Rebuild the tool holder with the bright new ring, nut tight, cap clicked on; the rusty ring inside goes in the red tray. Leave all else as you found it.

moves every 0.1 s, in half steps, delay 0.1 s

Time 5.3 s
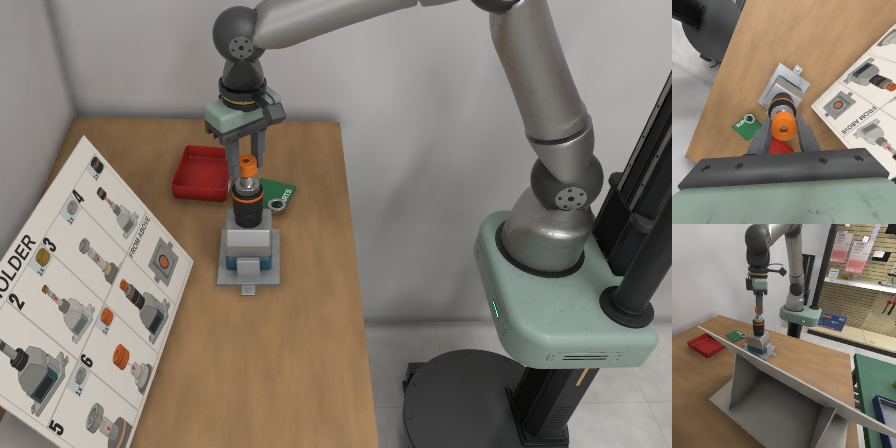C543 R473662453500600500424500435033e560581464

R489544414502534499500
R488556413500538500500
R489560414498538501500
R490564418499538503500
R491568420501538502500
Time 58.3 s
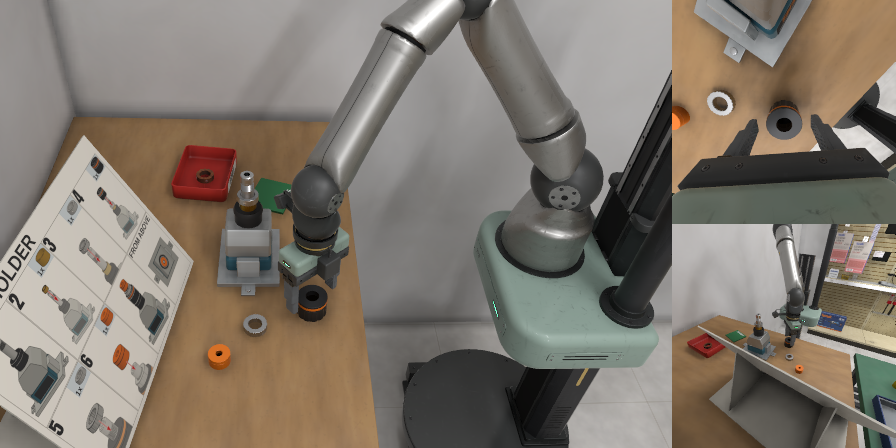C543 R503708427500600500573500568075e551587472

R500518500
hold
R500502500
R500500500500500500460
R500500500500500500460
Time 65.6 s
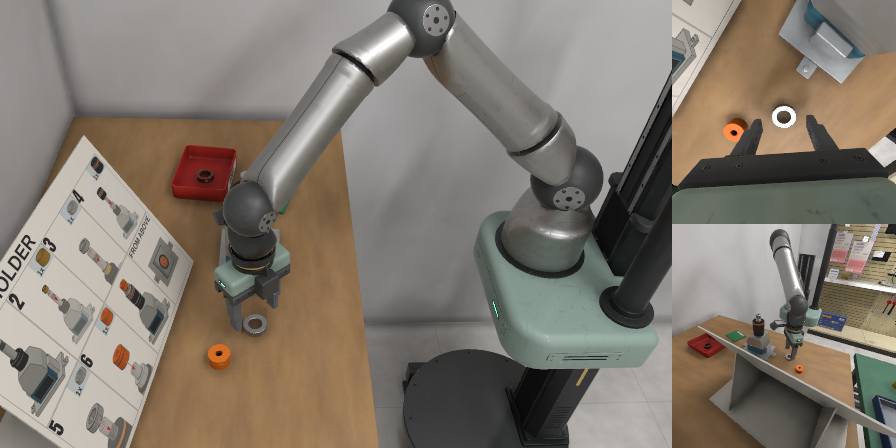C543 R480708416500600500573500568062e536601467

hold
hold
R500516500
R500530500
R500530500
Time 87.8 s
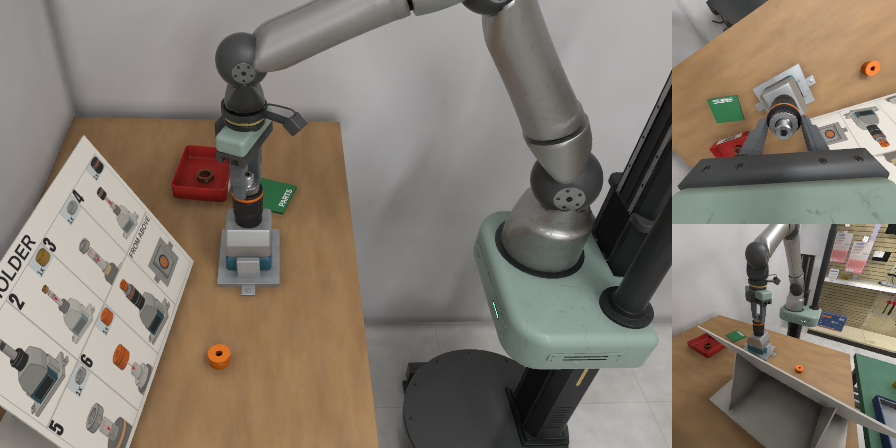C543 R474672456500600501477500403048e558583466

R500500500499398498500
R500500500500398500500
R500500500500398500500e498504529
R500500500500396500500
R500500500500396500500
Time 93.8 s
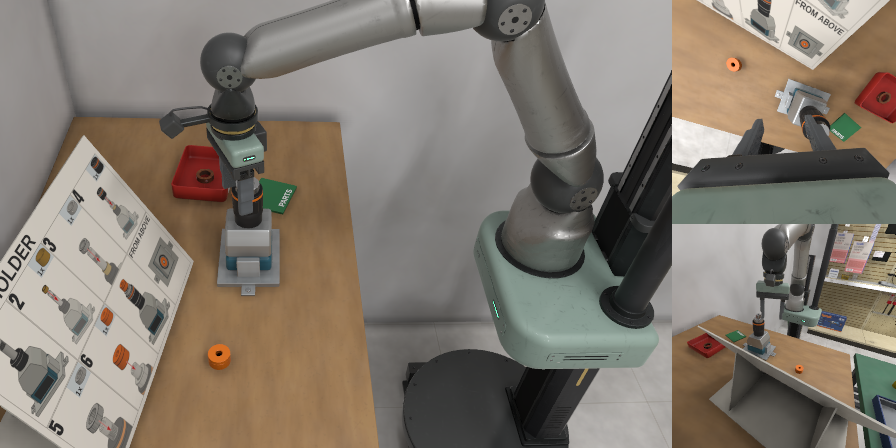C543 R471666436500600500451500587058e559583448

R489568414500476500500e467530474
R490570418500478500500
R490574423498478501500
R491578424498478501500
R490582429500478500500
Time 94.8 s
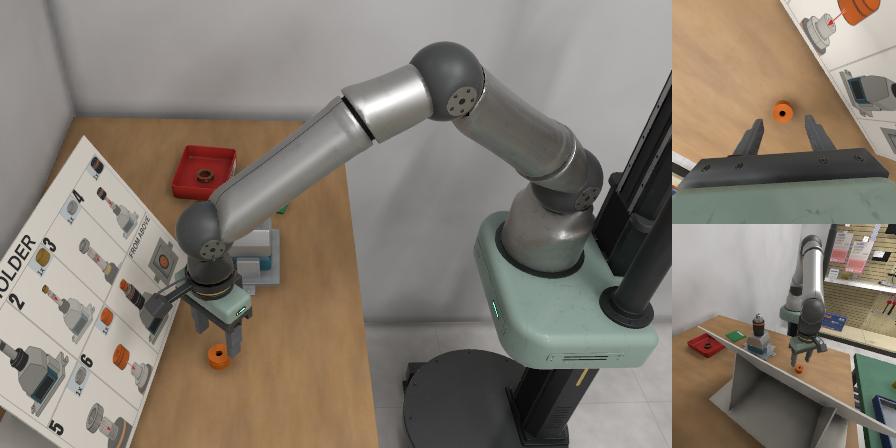C543 R467705399501600500421501562058e541603430

R500510500
hold
hold
R500524500
R500548500
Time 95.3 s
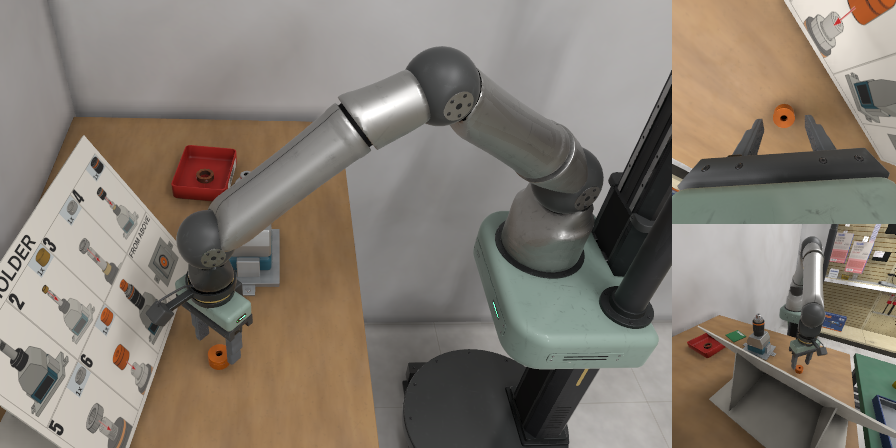C543 R467707399500600499421501562058e540605430

R500542500
R500522500
R500508500
R500504500
hold
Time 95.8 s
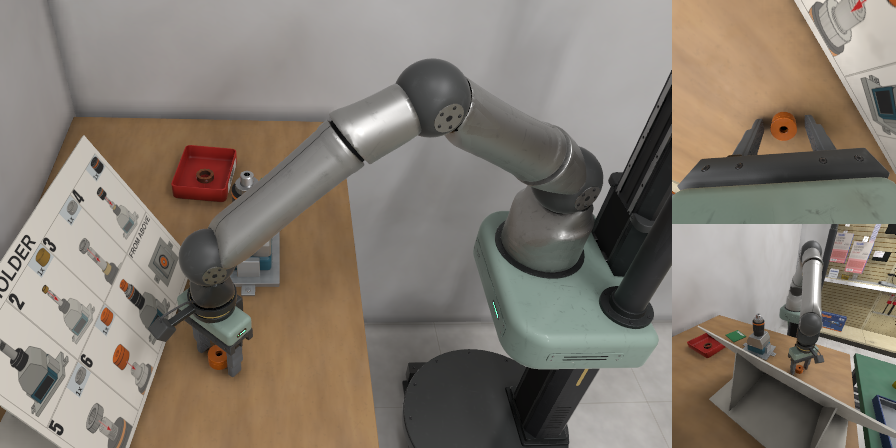C543 R467715399501600500421501562058e537608428

R500500500500500500460
R500500500500500500460
R500500500500500500460
hold
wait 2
R500480500
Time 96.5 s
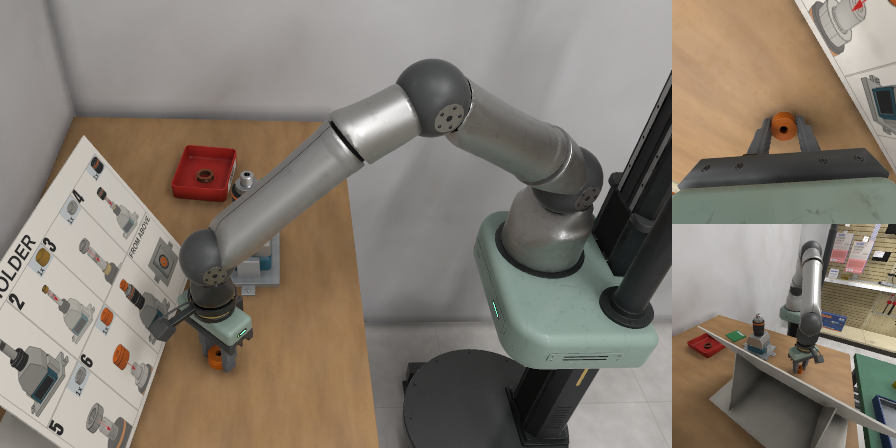C543 R467715399501600499421501562033e537608428

R500458504
R503432525
R507418547
R509410563e532446545
R510414571e534450549
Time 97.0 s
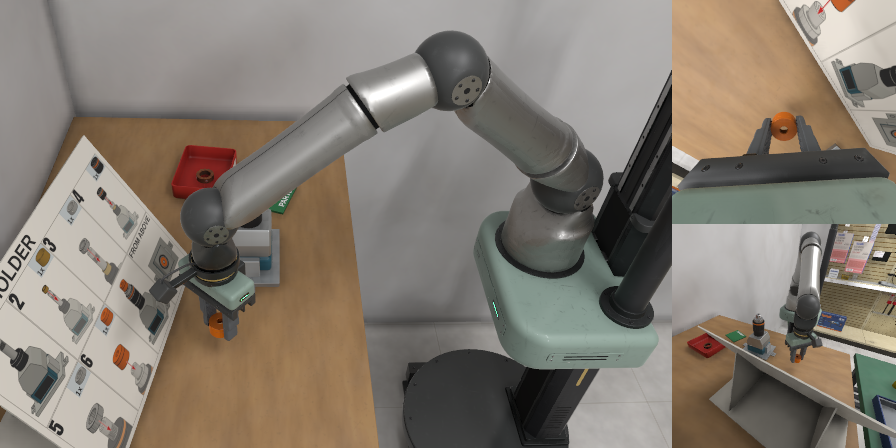C543 R468699406500600499421500562033e542600432

R509418576e534454545
R510422577e535458542
R510426582
R511428586
R511430586
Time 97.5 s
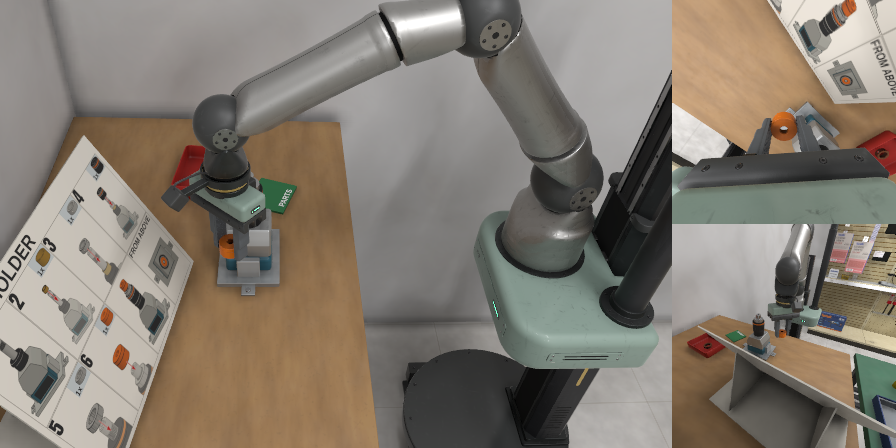C543 R470677427500600499421501562033e552588445

R510434588
R511442592
R511452590
R510476571
R506500545
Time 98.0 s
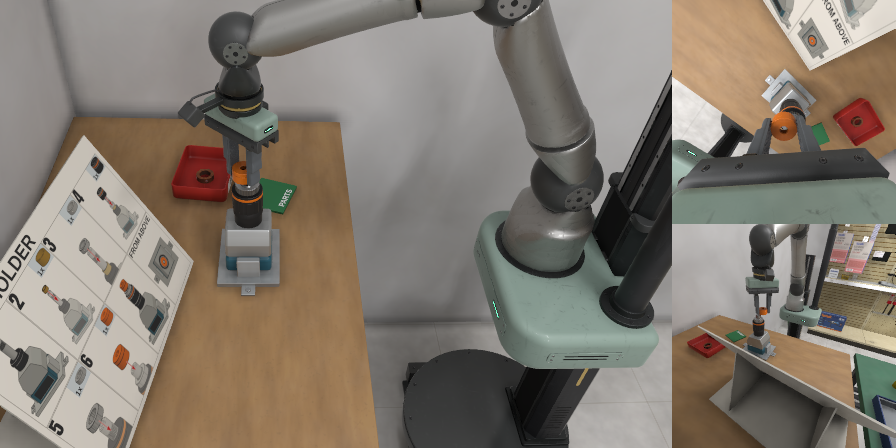C543 R473662452500600499421501562033e560581455

R502508521
R500504506
hold
hold
R500508500
R500518500
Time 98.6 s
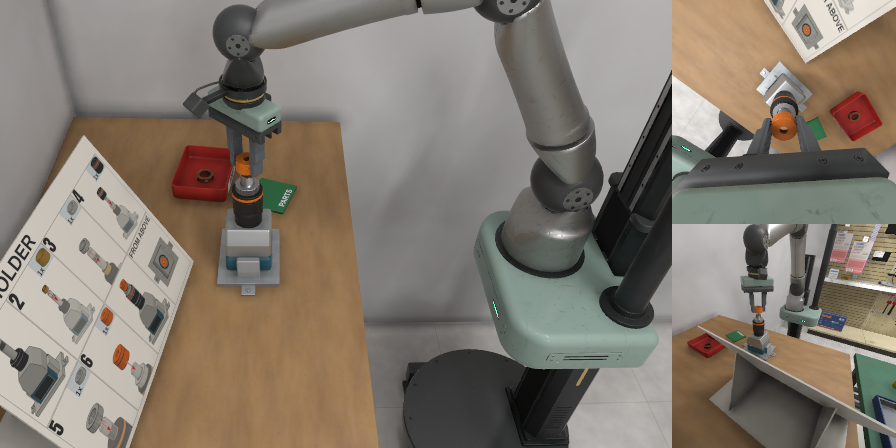C543 R474663456501600500421501562033e561581457

R500522500
R500520500
R500518500
R500516500
hold
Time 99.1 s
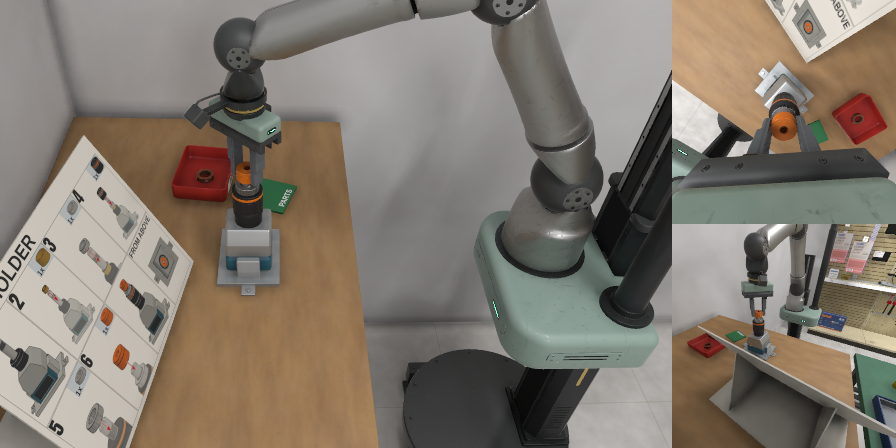C543 R474668456501600500421501562033e559581457

R500502500
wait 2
R500508500
R500512500
R500516500
R500518500
hold
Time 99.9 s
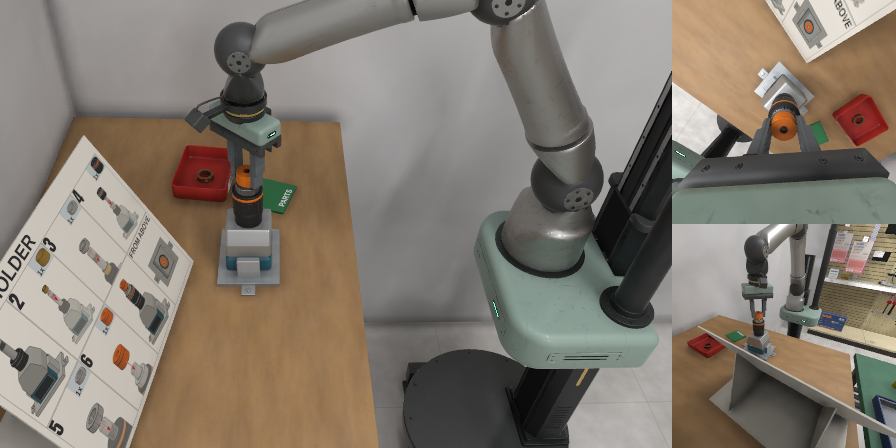C543 R474669456500600500421500562033e559582457

R500516500
R500508500
R500498500
R500496500
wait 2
R500496500500500500521
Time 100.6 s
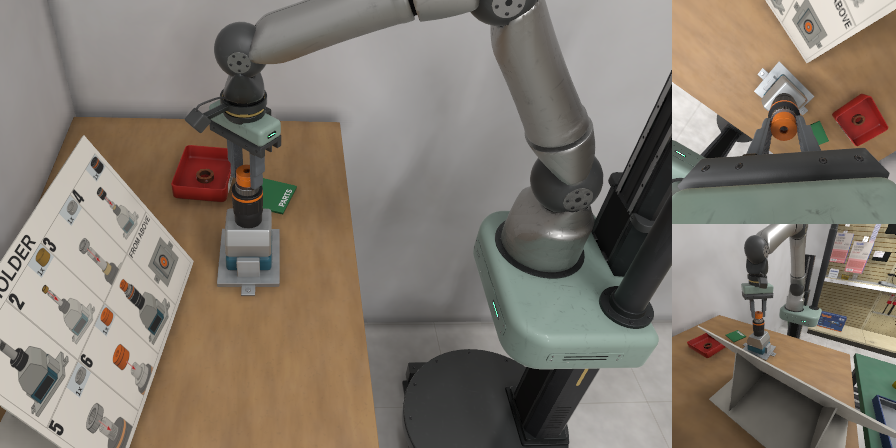C543 R474669456500600500421500562033e559582456

hold
hold
hold
R500484500
R500456500
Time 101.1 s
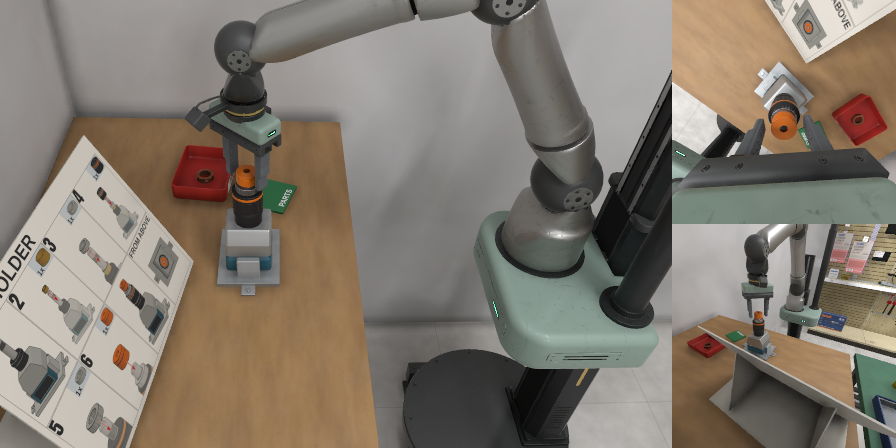C543 R474668456500600500421500562054e559581456

R509432501500500500535
R524418502
R545420500
R565432501
R569452502
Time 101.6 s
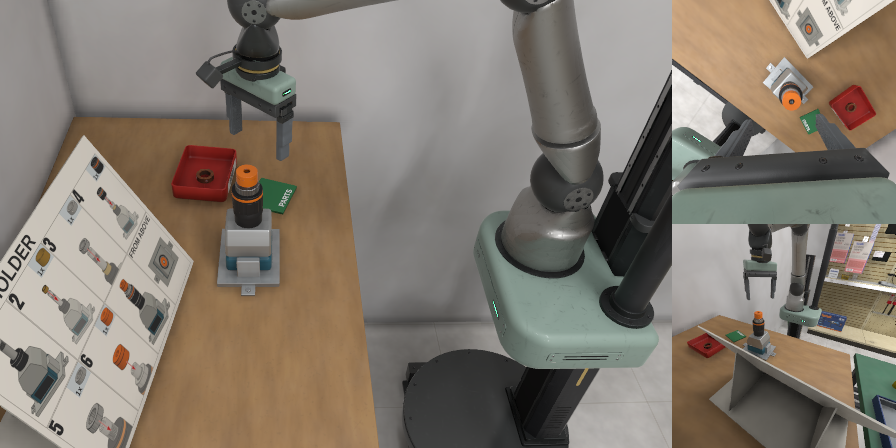C543 R481649456500600500421500562089e568577457

R556472500
R534488500
hold
hold
hold
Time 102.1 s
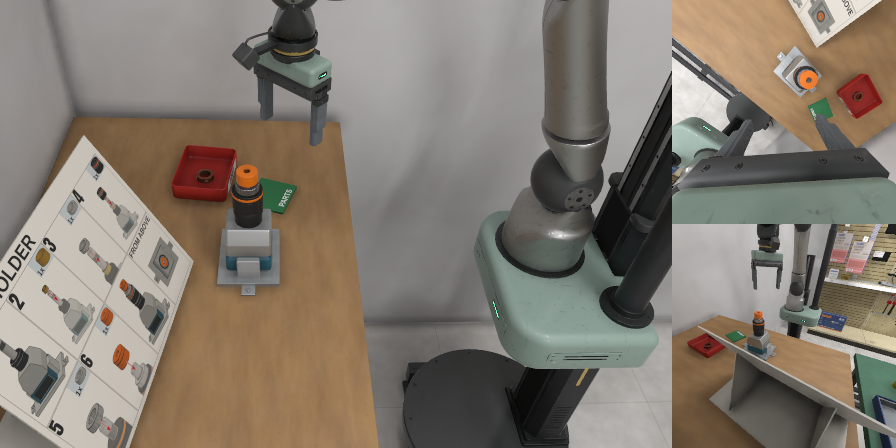C543 R491643456500600500421500562089e581572458

hold
hold
hold
hold
hold
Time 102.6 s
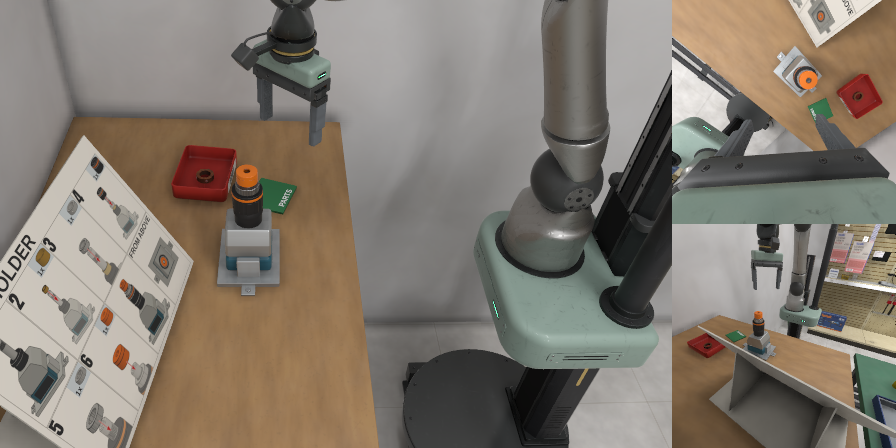C543 R491643456500600500421500562089e580572458

hold
hold
hold
hold
hold
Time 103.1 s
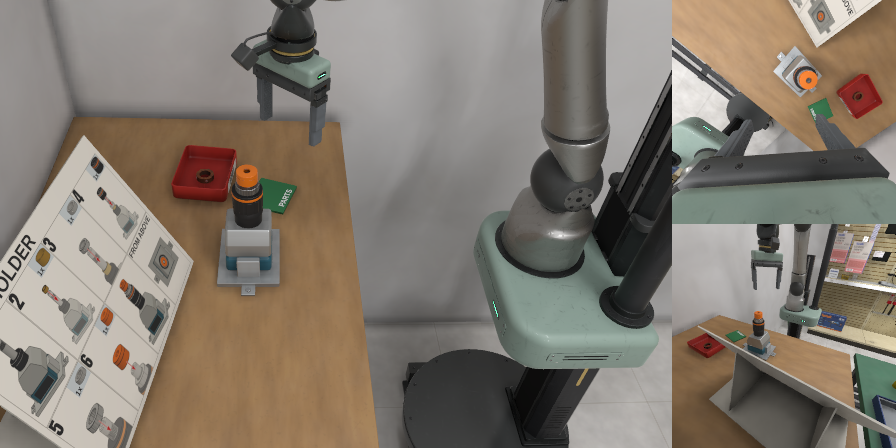C543 R491643456500600500421500562089e580572458

done
